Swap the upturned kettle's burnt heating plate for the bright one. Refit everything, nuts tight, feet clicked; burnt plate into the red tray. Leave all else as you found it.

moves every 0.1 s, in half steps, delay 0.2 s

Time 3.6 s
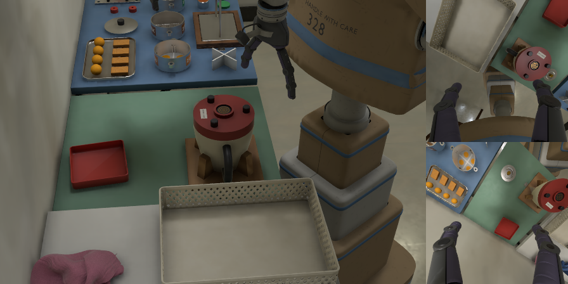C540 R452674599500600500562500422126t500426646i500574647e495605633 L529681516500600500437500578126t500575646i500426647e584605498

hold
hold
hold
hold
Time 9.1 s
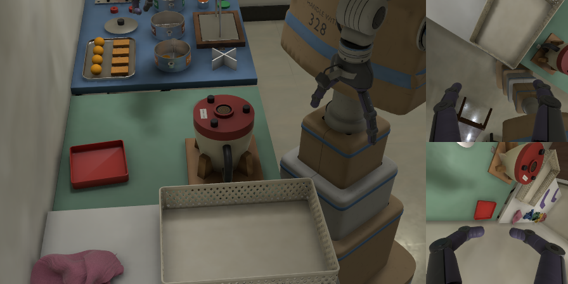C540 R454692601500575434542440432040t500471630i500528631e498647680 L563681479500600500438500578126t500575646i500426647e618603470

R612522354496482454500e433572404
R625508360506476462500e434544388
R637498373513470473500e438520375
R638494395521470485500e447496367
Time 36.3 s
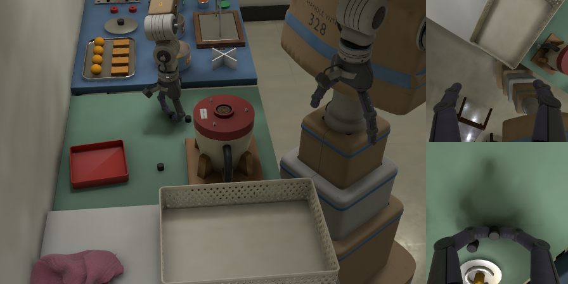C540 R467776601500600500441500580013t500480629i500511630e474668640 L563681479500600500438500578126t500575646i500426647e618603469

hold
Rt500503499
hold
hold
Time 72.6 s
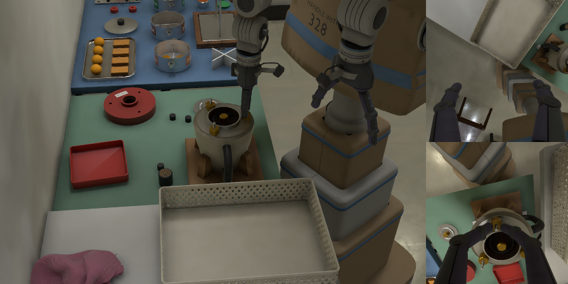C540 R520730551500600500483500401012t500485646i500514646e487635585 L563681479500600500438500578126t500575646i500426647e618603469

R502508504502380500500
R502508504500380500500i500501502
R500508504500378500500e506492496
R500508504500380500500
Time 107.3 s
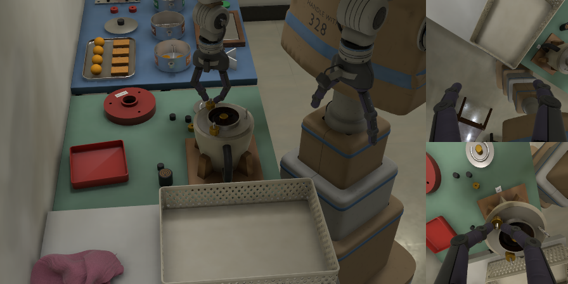C540 R498728562500600500592500461012t500486646i500514647e478634606 L563681479500600500438500578126t500575646i500426647e618603469

R502498502500620500500
R502498502500618500500
R502496502500618500500e496506502
R502496500500616500500
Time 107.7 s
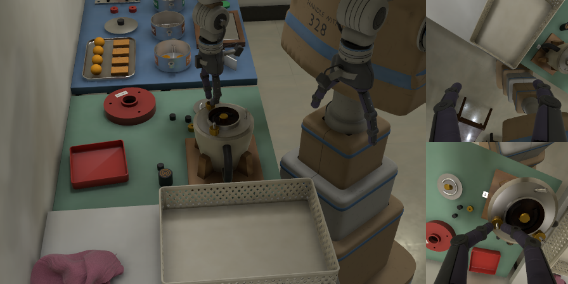C540 R498728562500600500526500403012t500486646i500514647e477636606 L563681479500600500438500578126t500575646i500426647e618603469

R502498500500608500500
R502498502500568500500
R502498502498526500500
R502498502
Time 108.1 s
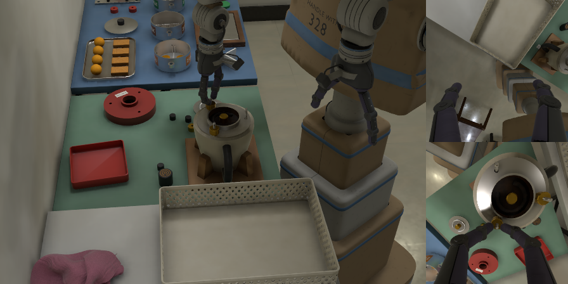C540 R498728562500600500448500415012t500486646i500514647e477638606 L563681479500600500438500578126t500575646i500426647e618603469

hold
R502500502
R502508502
R502516502502492500500
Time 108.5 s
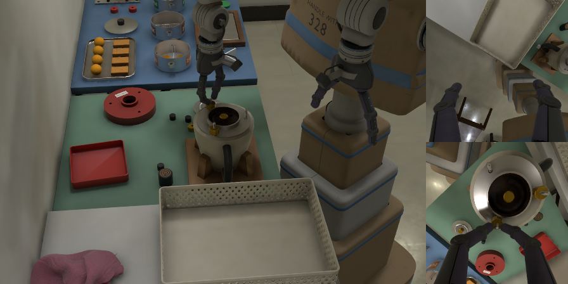C540 R498728562500600500443500418012t500486646i500514647e476638607 L563681479500600500438500578126t500575646i500426647e618603469

R502512500502450500500e500500492
R504510502500406500500e504494492
R504510504500384500500i500502502e502496496
R502510504502380500500i500502503e502500492
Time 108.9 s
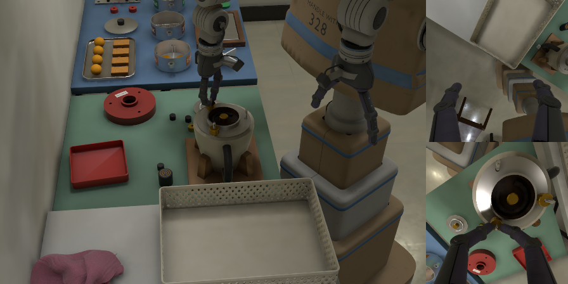C540 R497730562500600500456500410010t500486646i500513645e477638606 L563681479500600500437500578126t500575646i500426647e618603469

R502510504502380500500i500503503e502498492
R502510504502380500500t500500499e502498492
R502510504502382500500i500504503e500498496
R500510506502378500500i500505504e502498494
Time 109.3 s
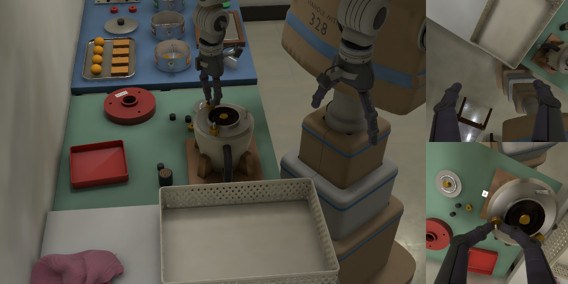C540 R498730562500600499550500414010t500485646i500512645e477636605 L564681479500600500438500578126t500575646i500426647e618603469

R500510506502378500500e504496492
R500510506502382500500e502500492
R498510506500382502500t500500501i500506505e502498494
R498510506500382502500i500507505e504496492
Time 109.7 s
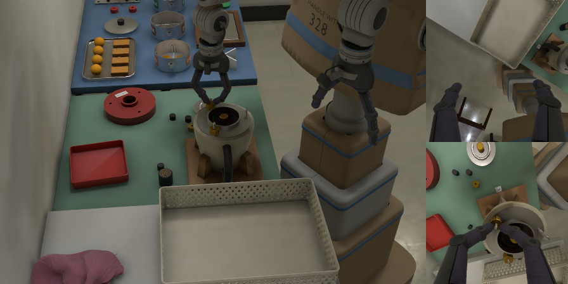C540 R498730562500600500597500474010t500485645i500512645e478634605 L564681478500600500437500578126t500575646i500426647e618603469

R498512506500382502500i500507505e505496490
R498512506500390502500i500508504
R498512506500432502500i500508505
R498512504500472502500
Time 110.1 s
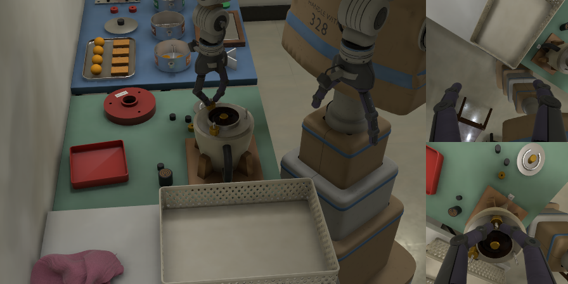C540 R498729562501600500575500566010t500486646i500512646e479631605 L564681479500600500438500578126t500575646i500426647e618603469

Ri500508505
Ri500509505
Rt500495500i500514504
R498512506t500490500i500521503
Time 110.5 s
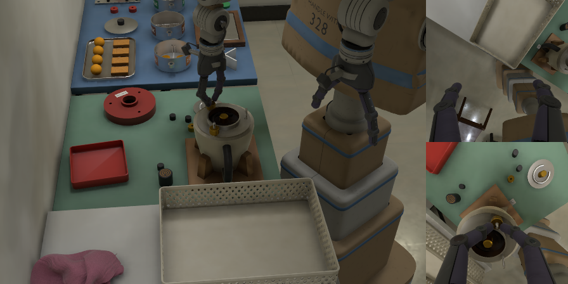C540 R498729562500600500559500581011t500485646i500513646e480631604 L564681478500600500438500578126t500575646i500426647e618603469

R498508506i500522503
R500506506i500523503
R502502504i500510500
R502492502i500495498
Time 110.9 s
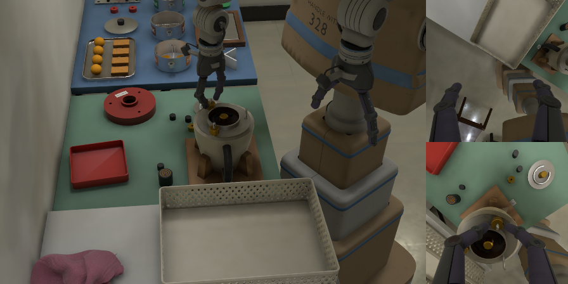C540 R498730562500600500559500581029t500477646i500523648e480631604 L563681478500600500437500578126t500575646i500426647e618603469

R502486502500506500500i500490498
R502490502500534500500i500492498
R502496500500564500500i500495499
R502498500500580500500
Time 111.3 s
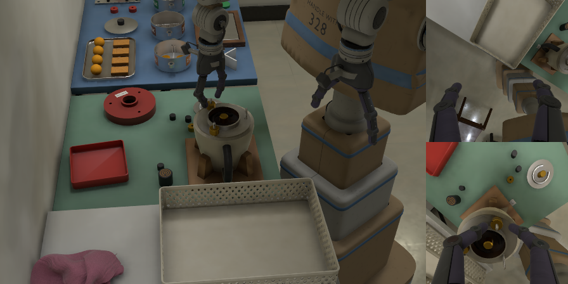C540 R498729562500600500563500577035t500476646i500528648e480631605 L563681479500600500438500578126t500575646i500426647e618602469

R502500502500576500500e498506500
R502506502500548500500
R502514502
R502516500
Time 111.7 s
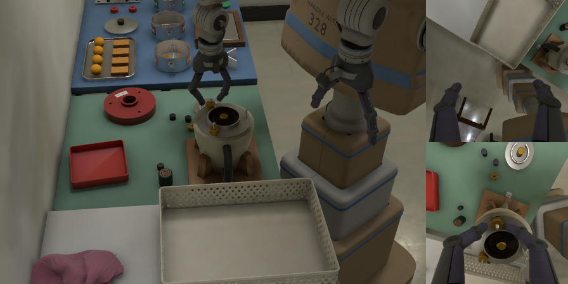C540 R498729562500600500593500538032t500475646i500524647e479632605 L563681479500600500437500578126t500575646i500426647e618603469

R502512500500500500500
hold
hold
hold
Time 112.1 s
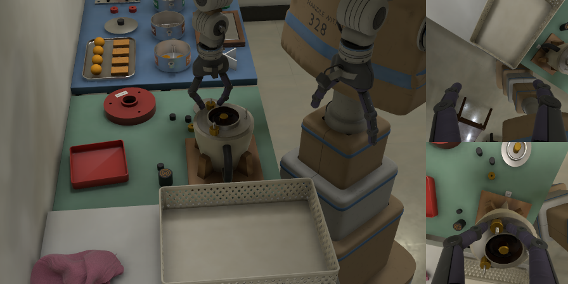C540 R498733562500600500595500531032t500475646i500524647e479634604 L563681479500600500438500578126t500575646i500426647e618603469

R502498502t500506500i500495500
R502500502
Rt500506500i500495500
Rt500506500i500495500
Rt500500499i500495500
Rt500504498i500495498
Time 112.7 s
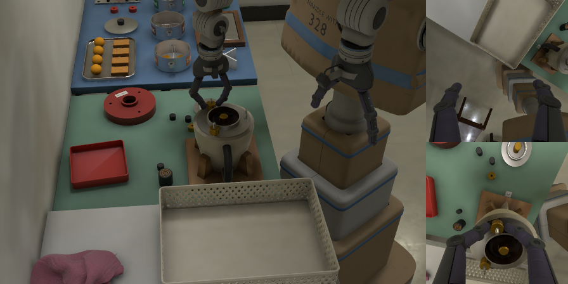C540 R498733562500600500595500531023t500480646i500520647e478635604 L563681479500600500438500578126t500575646i500426647e618603469

Rt500509496i500488495
R502498502500496500500t500514495i500482492
R500496502500478500500t500515494i500482492
R502494500500458500500t500514495
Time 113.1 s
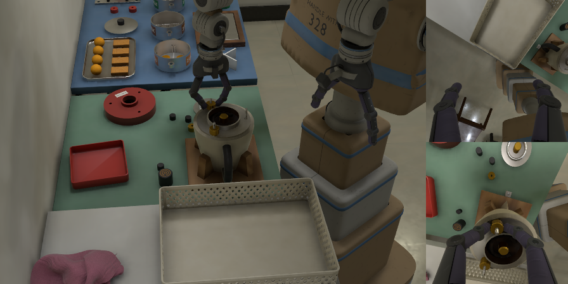C540 R498733562500600500595500531021t500481646i500518647e478635604 L563681479500600500438500578126t500575646i500426647e618603469

R502494500500448500500i500482493
R502494502500446500500
R502494502500448502500
R502490502500452500500e506488496
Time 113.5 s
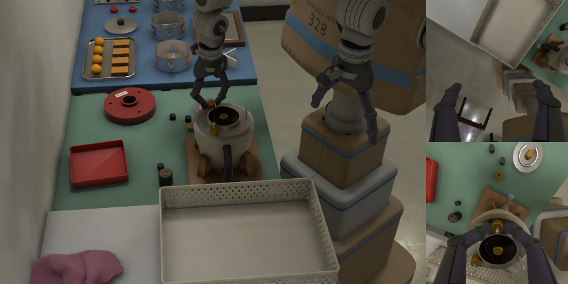C540 R498732562500600500584500555019t500482646i500518646e479634604 L563681479500600500438500578126t500575646i500426647e618603469

R502474502500470500500
R502454502
R498442502
R492444506500502500500
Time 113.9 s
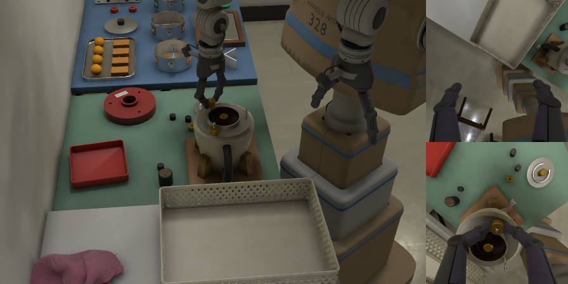C540 R498730562500600500562500579019t500482646i500518646e480631604 L563681479500600500438500578126t500575646i500426647e618603469

R465460512500516500500
R437478521500534500500
R414500528500546500500
R404520533500552500500e484524537
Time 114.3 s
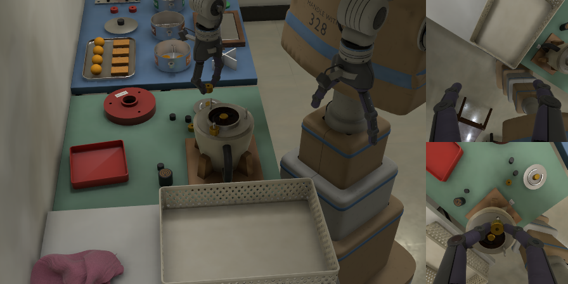C540 R496720563500600500563500578019t500482646i500518646e481625610 L563681479500600500438500578126t500575646i500426647e618603469

R408540533500554500500e483534525
R414554530500554502500e479546515
R416562528500552502500e477562511
R418564528500552502500e480566507
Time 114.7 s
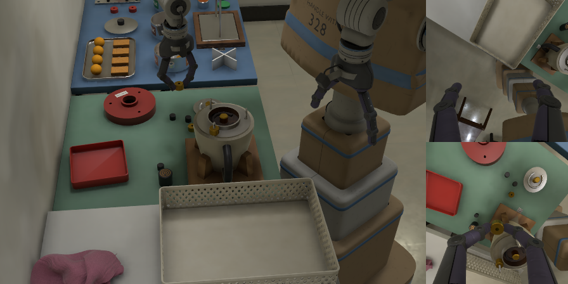C540 R474723570501600500588499547018t500482646i500518646e477630619 L563681479500600500437500578126t500575646i500426647e618603469

R418566528500552502500e484566499
R418566528500552504500e488566491
R420566528500554504500
R421566526500554502500
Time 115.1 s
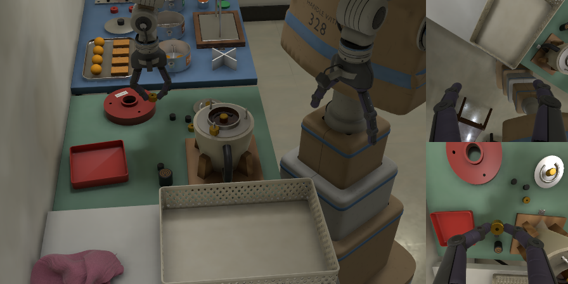C540 R456738575501600500600499509018t500482646i500518646e473643621 L563681479500600500438500578126t500575646i500426647e618602469

R423570524500552502500
R433574521500546504500
R457580512500528504500
R484582505
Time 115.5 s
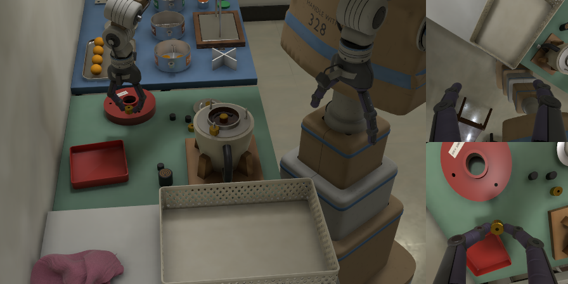C540 R438753581501600500595499469018t500483646i500518646e472657615 L563681479500600500438500578126t500575646i500426647e618603469

R498564500
R504542498500500502500
R504520498
hold
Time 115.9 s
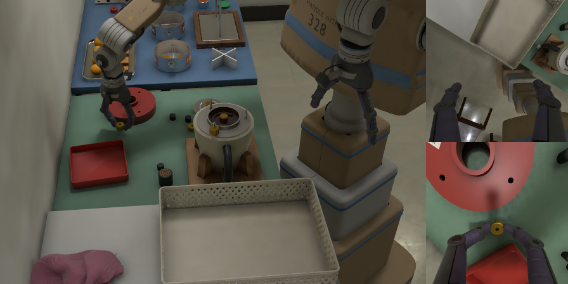C540 R432768584501600500591499458018t500483646i500518646e475671606 L563681479500600500438500578126t500575646i500426647e619603469

hold
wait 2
R506496500
R508496500
hold
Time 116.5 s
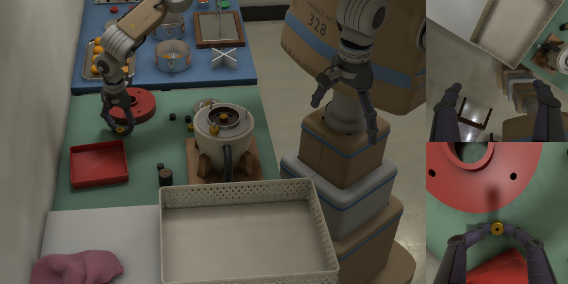C540 R431772583500600500591500458018t500483646i500518646e476674605 L563681479500600500438500578126t500575646i500426647e618603469

hold
hold
R506494502t500507498i500490497
Rt500499500i500499500
Rt500498500i500502500
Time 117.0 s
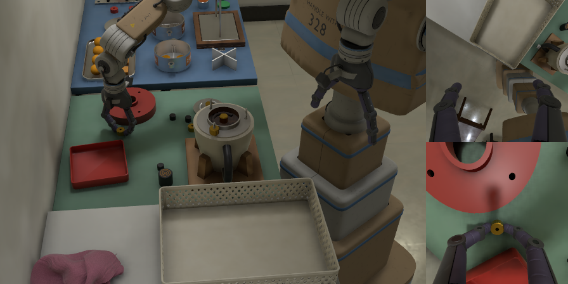C540 R432772583500600500591500458018t500483646i500518646e476674605 L563681479500600500438500578126t500575646i500426647e618603469

R504488500t500496500i500504500
R504466500t500494500i500506500
R508442500500502500500i500506500
R520420493500512500500i500503500
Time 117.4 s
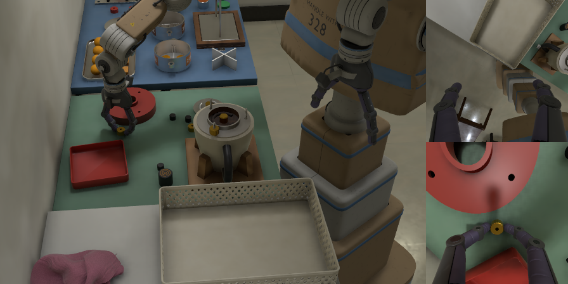C540 R432772583500600500591500458024t500480646i500520647e476673606 L563681479500600500438500578126t500575646i500426647e618603469

R535408482500524500500
R554414469500540498500
R568426459500552498500
R575428452500558498500e502460500
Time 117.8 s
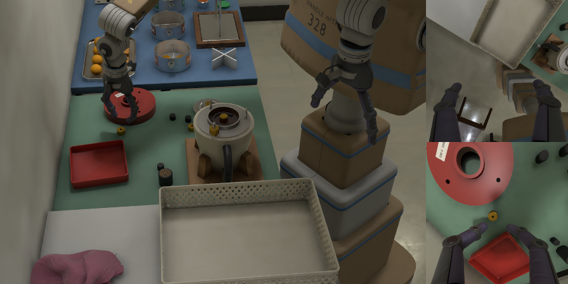C540 R435756581499600500586501449034t500475646i500525647e472661614 L563681479500600500438500578126t500575646i500426647e618603469

R575430452500560498500e505450486
R575432452500560498500e509442474
R577434452500560498500e514438467
R577434452500560498500e516446463
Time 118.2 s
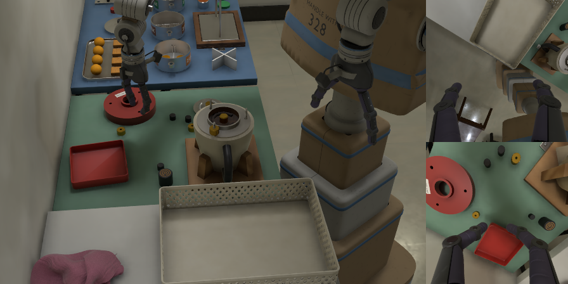C540 R450741571499600499559500419034t500474646i500525647e472651616 L563681479500600500437500578126t500575646i500426647e618603469

R577434452500560498500e520448459
R581442450500562498500e527446451
R583456448500562498500e529454447
R587476444500562498500e527474441
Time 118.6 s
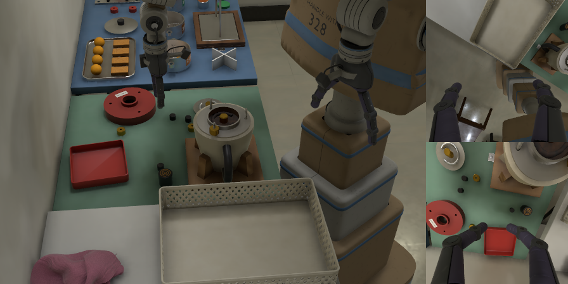C540 R466727560499600500517500402034t500474646i500525647e475638610 L563681479500600500438500578126t500575646i500426647e618603469

R589494443500560498500e523498437
R589504443498560498500e523512435
R585510444498558498500
R570508456500546498500
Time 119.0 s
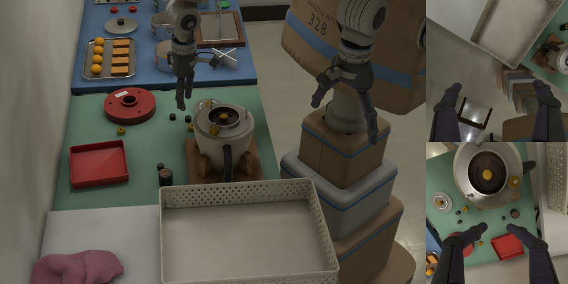C540 R482721550499600500477500403034t500474646i500525647e481632598 L563681479500600500438500578126t500575646i500426647e618602469

R552506469500534500500
R529502485498518500500
R510498499498506500500
hold
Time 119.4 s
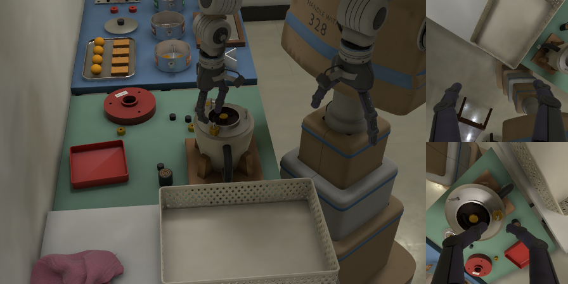C540 R498723538500600501442500418034t500474646i500525647e487635586 L563681478500600500438500578126t500575646i500426647e618603469

R500498502
hold
hold
hold
hold
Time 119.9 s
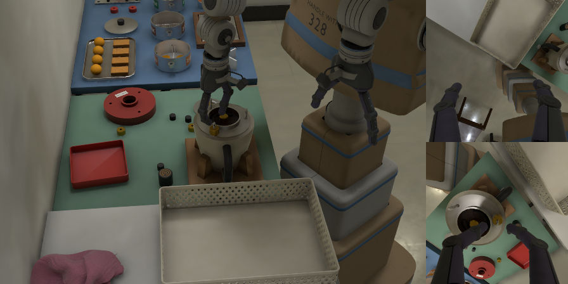C540 R501723537500600500438500422034t500474646i500525647e487636585 L563681479500600500438500578126t500575646i500426647e618603469

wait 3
R498498504
hold
hold
R500498502
hold
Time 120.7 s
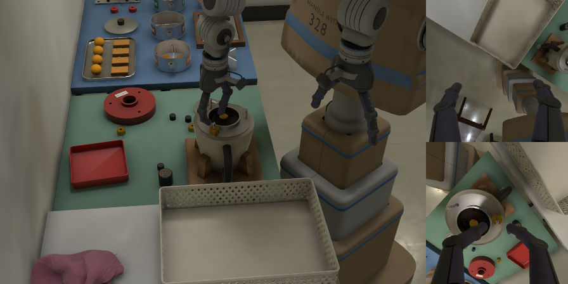C540 R500724537499600500438500422034t500474646i500525647e487636586 L563681479500600500438500578126t500575646i500426647e618603469

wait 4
R498502502t500511500i500489500
R496504502t500504499i500494499
R498506504t500504500i500496500
R500506504t500502500i500498500
R502506502t500507498i500492497
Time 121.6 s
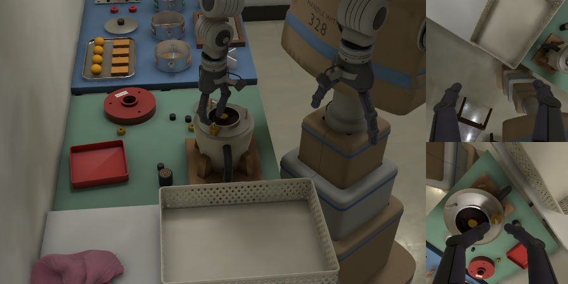C540 R499724537500600500438500421021t500481646i500519647e487636586 L563681479500600500438500578126t500575646i500426647e618603469

R502506502t500504500i500496500
R502506502t500503499i500495499
R502506502t500506498i500491497
R502506502t500501500i500499500
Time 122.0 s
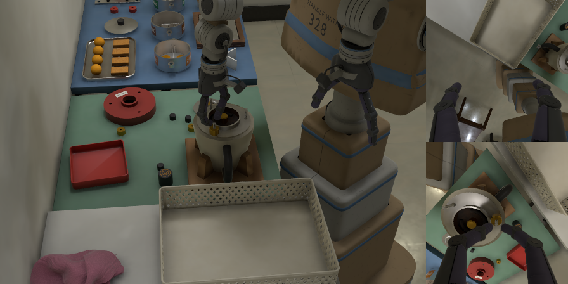C540 R499726537500600500438500422012t500485645i500514645e486637585 L563681479500600500438500578126t500575646i500426647e618603469

R500506502t500505499i500493498
R500506502t500497502i500505503
R502508502
R502514502t500496501
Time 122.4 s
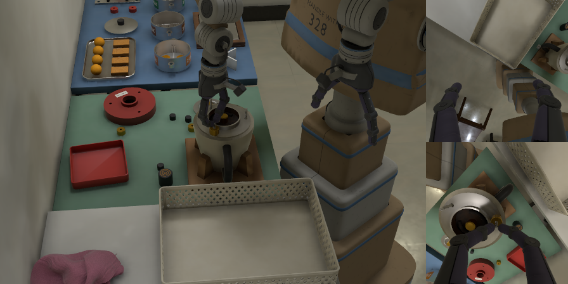C540 R499728537499600500438500422005t500488644i500510644e486639585 L563681479500600500438500578126t500575646i500426647e618603469

R502518502500492498500t500498501
R502512502500450500500
R502510504500406500500t500500501i500502501e508488494
R502510504500386500500e510482495
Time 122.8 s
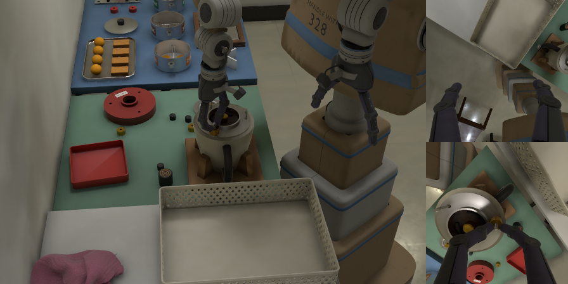C540 R499730537500600500440500420010t500485645i500512646e486640585 L563681479500600500438500578126t500575646i500426647e618602469

R502510504500382500500t500499501i500502501e510482495
R500510504500380500500
R500510504500380500500t500498501
R500510504500382500500
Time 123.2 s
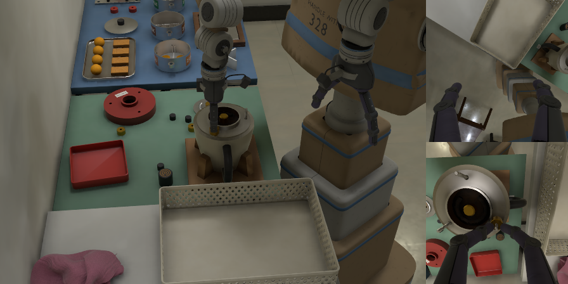C540 R499730537500600500512500401010t500487645i500514646e488636584 L564681478500600500437500578126t500575646i500426647e618603469

R500510506500382500500t500497502e514484491
R500510506500380500500
R500510506502382502500t500498501i500500501
R500510506500382502500t500503499i500493498e507502490
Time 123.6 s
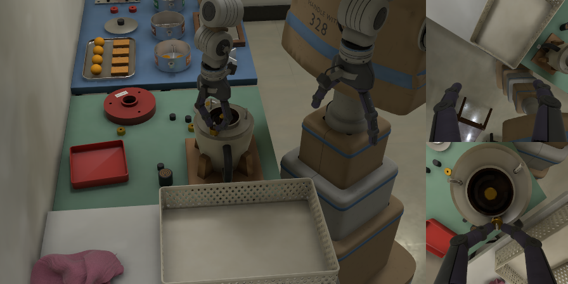C540 R500730537500600499585499447011t500487645i500514646e490631583 L564681478500600500438500578126t500575646i500426647e618603469

R498510506500382500500t500507497i500487495e496510498
R498510506500380500500t500508497i500485495e498510496
R498508506500382502500t500509496i500483493e502506494
R496508506500380502500t500509496i500482493e502504494
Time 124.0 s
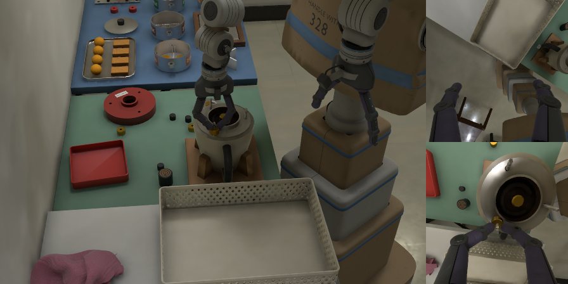C540 R500730537500600500595500532009t500489645i500515646e492629583 L564681478500600500437500578126t500575646i500426647e618603469

R496508506500382502500e500508494
R496508506500384502500e500506496
R494508504500382502500e498508496
R494508504500380502500e498508496
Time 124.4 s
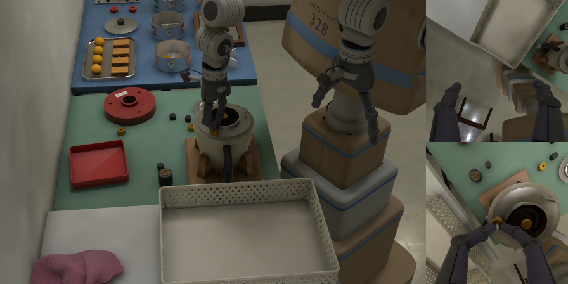C540 R500730537500600500535500594008t500489644i500514645e492629583 L564681478500600500438500578126t500575646i500426647e618603469

R494508504500380500500e500506496
R494508502500380500500e498508498
R494508502498382502500e500506496
R496508500498384502500e498506498
